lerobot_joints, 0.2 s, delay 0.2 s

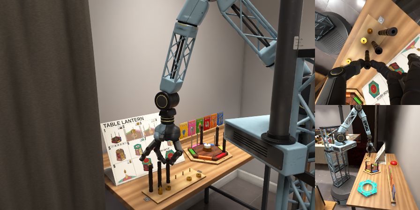R joints -66 35 -10 129 19 17 -15, 329 415 921, 0 0 -100, 58 81 0, 11, tips 0 -19 175, 30 114 166, 0 15 178, -30 113 166. Torso joints 602. Base. Camera -551 699 1377, 94 -26 -21, -27 -96 -2
{"j1.pos": -65.5, "j2.pos": 35.2, "j3.pos": -9.8, "j4.pos": 128.6, "j5.pos": 19.2, "j6.pos": 17.4, "j7.pos": -15.4, "grip.pos": 7, "thumb_x.pos": 0.0, "thumb_y.pos": -18.9, "thumb_z.pos": 175.3, "index_x.pos": 30.3, "index_y.pos": 113.6, "index_z.pos": 165.9, "middle_x.pos": 0.0, "middle_y.pos": 15.4, "middle_z.pos": 177.5, "ring_x.pos": -30.3, "ring_y.pos": 112.9, "ring_z.pos": 166.3, "t1.pos": 602.0, "forward.pos": 0.0, "left.pos": 0.0, "turn_left.pos": 0.0}

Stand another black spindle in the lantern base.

{"j1.pos": -67.5, "j2.pos": 31.0, "j3.pos": -12.3, "j4.pos": 128.9, "j5.pos": 17.5, "j6.pos": 21.4, "j7.pos": -14.0, "grip.pos": 0, "thumb_x.pos": 0.0, "thumb_y.pos": -6.6, "thumb_z.pos": 170.7, "index_x.pos": 30.3, "index_y.pos": 100.8, "index_z.pos": 174.1, "middle_x.pos": 0.0, "middle_y.pos": -3.2, "middle_z.pos": 169.5, "ring_x.pos": -30.3, "ring_y.pos": 100.2, "ring_z.pos": 174.5, "t1.pos": 602.0, "forward.pos": 0.1, "left.pos": 0.0, "turn_left.pos": 0.0}
